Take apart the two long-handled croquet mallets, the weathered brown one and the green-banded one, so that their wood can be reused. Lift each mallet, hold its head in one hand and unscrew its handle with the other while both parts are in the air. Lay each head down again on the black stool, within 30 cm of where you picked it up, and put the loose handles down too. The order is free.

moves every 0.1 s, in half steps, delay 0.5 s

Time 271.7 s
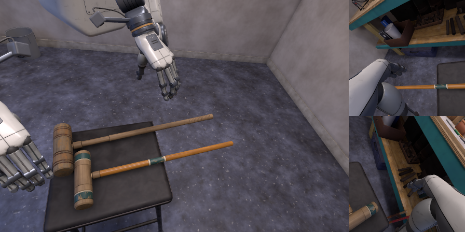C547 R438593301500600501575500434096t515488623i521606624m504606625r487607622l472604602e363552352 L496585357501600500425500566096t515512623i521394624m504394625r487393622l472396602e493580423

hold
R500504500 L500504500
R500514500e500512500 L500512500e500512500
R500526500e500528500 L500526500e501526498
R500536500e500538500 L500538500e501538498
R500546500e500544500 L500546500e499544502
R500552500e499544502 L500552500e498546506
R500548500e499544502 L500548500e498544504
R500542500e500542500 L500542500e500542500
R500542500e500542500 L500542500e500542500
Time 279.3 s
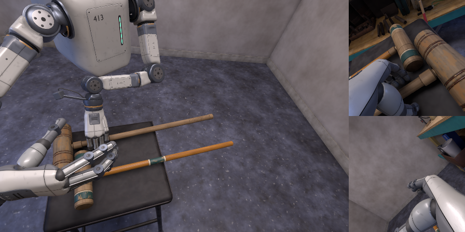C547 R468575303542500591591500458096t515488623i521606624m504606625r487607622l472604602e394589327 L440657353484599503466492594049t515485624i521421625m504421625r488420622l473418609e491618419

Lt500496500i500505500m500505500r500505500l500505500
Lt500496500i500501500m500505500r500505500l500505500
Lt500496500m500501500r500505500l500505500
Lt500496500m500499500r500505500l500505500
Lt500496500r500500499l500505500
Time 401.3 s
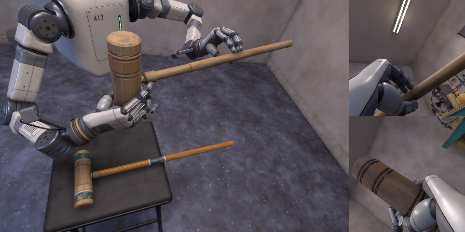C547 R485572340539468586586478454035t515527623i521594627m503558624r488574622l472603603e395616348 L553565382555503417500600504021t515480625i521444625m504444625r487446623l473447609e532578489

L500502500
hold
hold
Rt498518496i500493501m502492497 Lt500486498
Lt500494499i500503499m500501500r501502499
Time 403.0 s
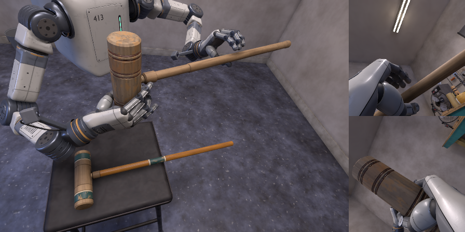C547 R484572340538468587586478454035t515526623i520594627m504558625r488574622l471603603e395616348 L553567382555503417499600504040t515484625i521428626m503429625r487425622l473430609e532579489

L500502500491500495500
L500506500485500492500
L501508499482500490500
L501508499481500488500
L501508499481500488500
L501508499482500490500
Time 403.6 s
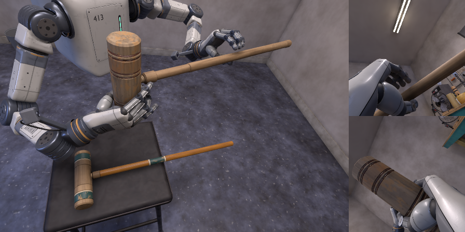C547 R484572340538467587586478454035t515526623i520594627m504558625r488574622l471603603e395616348 L553567382555502417500600503036t515479625i521428626m504427625r488427622l473425610e532579489

L501506499487500491500
L501502499491500495500
L500500500
hold
hold
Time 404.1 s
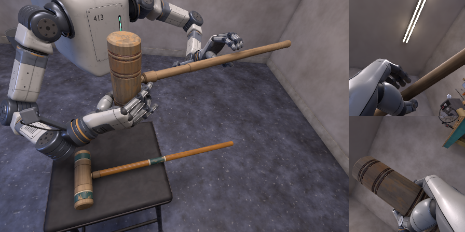C547 R484572340538468587586478454035t515526623i520594627m504558625r488574622l471603603e395616348 L553568382554484418509599487036t515479625i521428626m504427625r488427622l473425610e533586483

Lt500497500i500503500m500502500r500503500l500501500
Lt500494500i500506500m500505500r500505500l500503500
Lr500505500
Lt500494500i500506500m500505500r500505500l500503500
Lt500494500i500506500m500505500r500505500l500504500
Lt500500499i500501500m500505500r500505500
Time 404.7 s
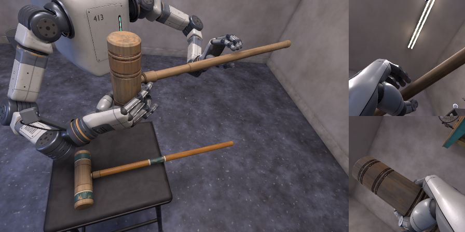C547 R484572340538468587586478454035t515526623i520594627m504558625r488574622l471603603e395616348 L553568381554476419513597480036t515479625i521428626m504427625r488427622l473425610e533588480

Lt500497499i500503499m499500500r500507500l499505500
Lt500492498i500504499m500500499r500501500l499508500
Lt501486497i500506498m500500499r500501499
Lt501483496i499507498m500502499r500503499
Rt500519495i501494501m501492497 Lt501485496m500503499r500503499
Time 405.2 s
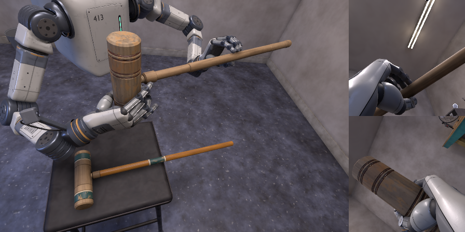C547 R484572340538468587586478454035t515526623i520594627m504558625r488574622l471603603e395616348 L553568381554476419513597480024t515474625i521435626m504434626r488435622l473430610e533588480

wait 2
Lt501483496i500509498m500503499
Lt502474491i500514496m500506498r501505498
L500498500503502503500t503468487i500518494m500508497
Rt499517496 L500498500509502505500t503468487i499518494
L500496503516500509500t503468487l500501500
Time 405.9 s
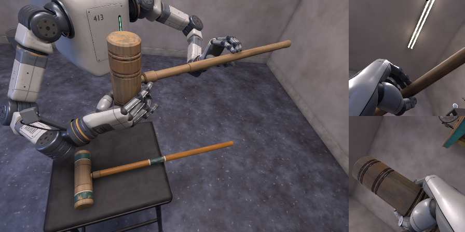C547 R484572340538468587586478454035t515527623i520594627m504559625r488574622l471603603e395616348 L553568381554476419513597480023t515473625i521435626m504435625r487435622l472438610e533588480

L500494503522500514500
L501492501527500518500m501508497
L501490501531502519500
L501490501531502519500
L503492503531500519500
L503492503531500519500
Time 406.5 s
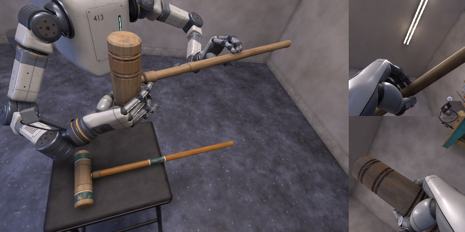C547 R484572340538468587586478454035t516527623i520594627m504559625r488574622l471603603e395616348 L554568381554486417508599489021t515471624i521435626m504435625r488435622l472439610e533586483

L504492501531500519500
L504490501531500519500
L504490501531500519500
L507490501529500518500
L507492501531500519500
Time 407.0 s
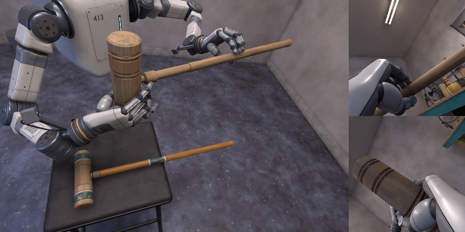C547 R485572340538467587586478454035t516527623i520594627m504559625r488574622l471603603e395616348 L554567381553520418491598517021t516471624i521435626m504435625r488435622l472439610e531576492

L508492499531498519500
L504490498531498519500
R500498500 L503492497531500519500
L503494497531502519500
Re500500500 L503496497531500519500e519478469
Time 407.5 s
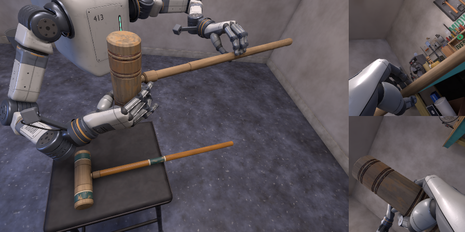C547 R485572340538467587586478454035t515527623i520594627m504559625r488574622l471603603e395616348 L554566382546551427474586544021t516471624i521435626m504435625r488436622l472439610e530568495

L503494497531500519500
L503494497531500519500
L503496497531500519500
L504496498531500519500
Rt502517496 L505496497531500519500
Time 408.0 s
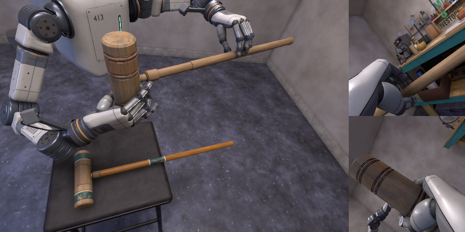C547 R484572340537466586586477454035t514527623i521593627m504559625r488574622l472603603e396617349 L555565382535576446461564566021t516471624i521435626m504435625r488436622l472439610e533564490

L504496496529500518500
L504496496529500518500
L504496496529500518500
L504498496529500518500
L504500496529498518500
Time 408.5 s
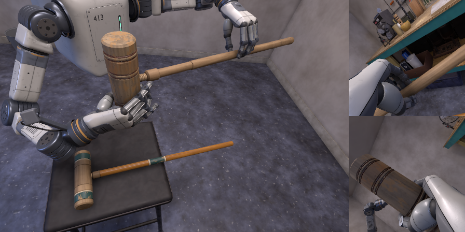C547 R484572340537466586586477454034t514527623i521593627m504559625r488574622l472603603e396617349 L556565382519594471451534580021t516471624i521435626m504435625r488436622l472439610e539558479

L502498494526498515500
L501498496519500512500t501469488
L501498499512500508500
L500500500
hold
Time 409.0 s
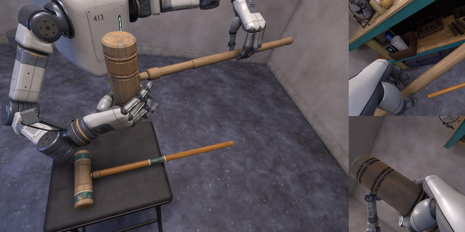C547 R484572340537466586586477454034t515527623i521593627m504559625r488574622l472603603e396617349 L556565382501600498448502586021t516471624i521435626m504435625r488436622l472439610e542551464

L499498501501500499500
hold
L500498500
Rt503517496
L503500500501500501500
